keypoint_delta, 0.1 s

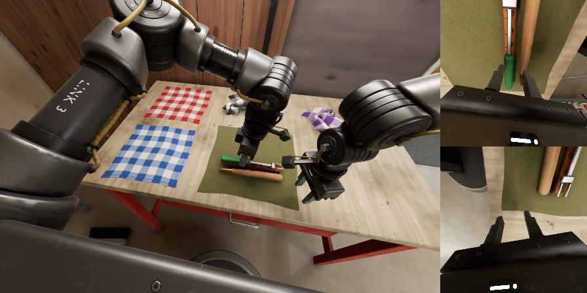R 239 452 206, 0 100 0, -9 0 100, 43. L 81 456 327, -11 99 2, -35 -2 -94, 38. Base. Camera 1338, 0 77 64, 100 0 0

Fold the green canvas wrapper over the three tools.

R497501500508500502492500499 L486499493495500502509501495 B500500500
